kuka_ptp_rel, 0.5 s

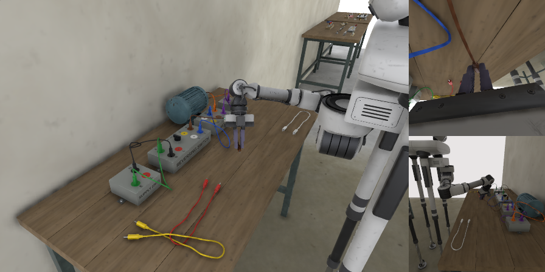R joints 83 81 -84 117 -65 98 93, 574 -92 63, -27 42 -87, -82 -57 -2, 12. Torso joints 593. Base. Camera 229 742 646, 44 -73 -52, -85 -52 0

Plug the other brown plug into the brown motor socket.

PTP_REL {A1 6.21, A2 11.21, A3 2.22, A4 2.52, A5 -8.06, A6 -1.48, A7 -11.92}
GRIP(0.2)
